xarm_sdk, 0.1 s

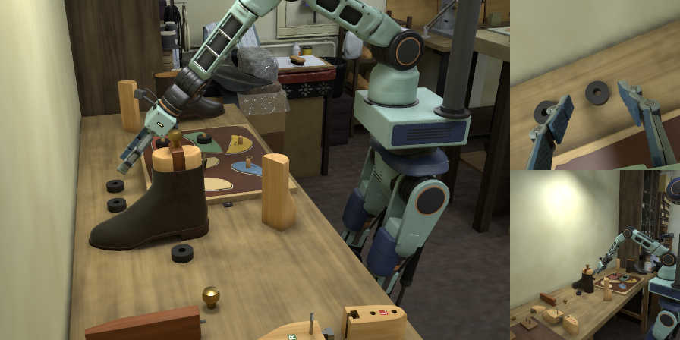R 766 11 85, 66 0 -75, -1 -100 0, 72. Base. Camera 607 1340 658, -13 -90 -42, -99 14 0
arm.set_servo_cartesian([766.3, 10.6, 84.9, -179.9, -41.6, -0.4])
arm.set_gripper_position(444)
base.move(0.0, 0.0, 0.0)

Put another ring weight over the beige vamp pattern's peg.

arm.set_servo_cartesian([769.1, 10.8, 83.1, -179.8, -41.7, -0.4])
base.move(0.0, 0.1, 0.0)
